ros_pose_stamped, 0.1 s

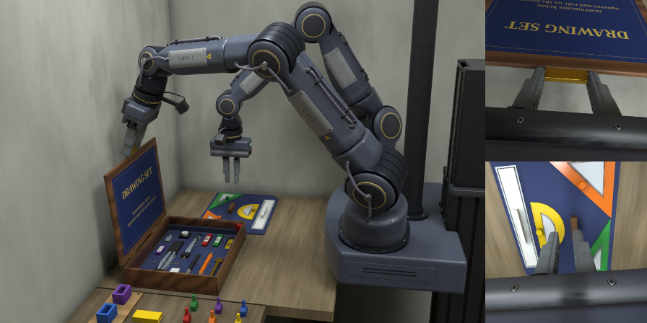R 462 -139 122, 0 0 -100, 100 -1 0, 16. L 640 132 296, 38 0 -93, 1 100 0, 50. Base. Camera 92 1321 695, 21 -92 -33, -98 -22 -3
right_pose: {position: {x: 0.4615, y: -0.1390, z: 0.1219}, orientation: {x: 0.709, y: 0.705, z: 0.000, w: 0.002}}
right_gripper: {position: 0.0157}
left_pose: {position: {x: 0.6402, y: 0.1316, z: 0.2956}, orientation: {x: 0.003, y: 0.981, z: 0.000, w: 0.192}}
left_gripper: {position: 0.0499}
base: {forward: 0.0000, left: 0.0000, turn_left: 0.000}

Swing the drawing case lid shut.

right_pose: {position: {x: 0.4614, y: -0.1389, z: 0.1220}, orientation: {x: 0.709, y: 0.705, z: 0.000, w: 0.002}}
left_pose: {position: {x: 0.6037, y: 0.1314, z: 0.2968}, orientation: {x: 0.004, y: 0.982, z: 0.000, w: 0.191}}
left_gripper: {position: 0.0407}
